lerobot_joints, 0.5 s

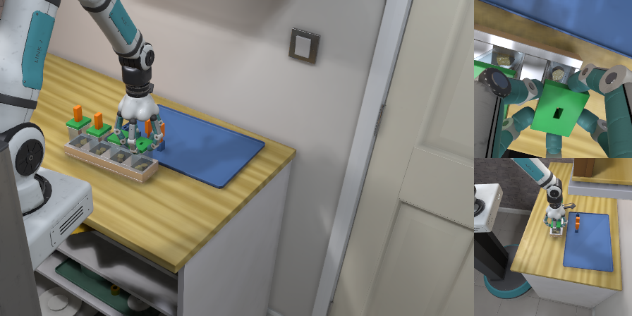R joints 1 24 119 -2 38 132, 512 -12 106, -1 -2 -100, -67 -74 2, 49, tips 0 -28 145, 34 -10 146, 19 27 146, -21 30 146, -26 -8 146. Torso joints 739. Base. Camera -540 -639 894, 79 26 -56, 36 -93 8
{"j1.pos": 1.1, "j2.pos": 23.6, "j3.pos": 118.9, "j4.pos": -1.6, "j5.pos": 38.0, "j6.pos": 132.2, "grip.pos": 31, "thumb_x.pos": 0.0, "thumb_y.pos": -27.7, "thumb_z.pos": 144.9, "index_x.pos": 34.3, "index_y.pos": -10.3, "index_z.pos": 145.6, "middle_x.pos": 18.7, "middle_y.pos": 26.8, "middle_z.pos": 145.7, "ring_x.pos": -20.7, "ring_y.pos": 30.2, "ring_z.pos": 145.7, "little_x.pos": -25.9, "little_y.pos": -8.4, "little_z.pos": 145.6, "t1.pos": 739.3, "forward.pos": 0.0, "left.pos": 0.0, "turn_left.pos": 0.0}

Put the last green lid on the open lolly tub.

{"j1.pos": 1.3, "j2.pos": 23.0, "j3.pos": 119.1, "j4.pos": -1.2, "j5.pos": 38.5, "j6.pos": 131.7, "grip.pos": 33, "thumb_x.pos": 0.0, "thumb_y.pos": -29.3, "thumb_z.pos": 145.3, "index_x.pos": 36.3, "index_y.pos": -10.8, "index_z.pos": 145.8, "middle_x.pos": 19.7, "middle_y.pos": 28.4, "middle_z.pos": 145.7, "ring_x.pos": -21.0, "ring_y.pos": 31.5, "ring_z.pos": 146.0, "little_x.pos": -27.0, "little_y.pos": -8.6, "little_z.pos": 145.7, "t1.pos": 739.0, "forward.pos": 0.1, "left.pos": 0.0, "turn_left.pos": 0.0}
